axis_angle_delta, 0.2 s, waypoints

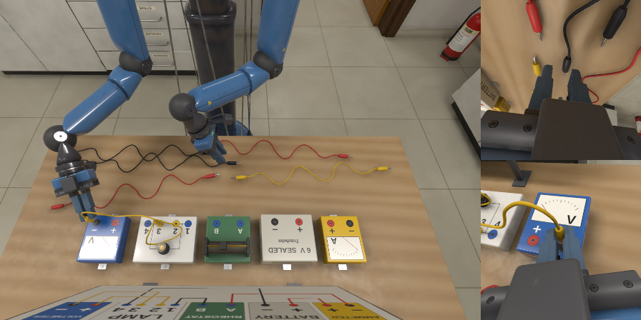R 558 -315 890, 80 30 -53, 35 -94 0, 11. L 345 45 862, 13 40 -91, -99 5 -13, 23. Base. Camera 754 112 1577, -48 0 -88, -1 100 0

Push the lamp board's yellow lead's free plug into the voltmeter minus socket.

right position: -0.1 0.1 -0.5; gripper: 0.0
base: 0.0 0.0 0.0
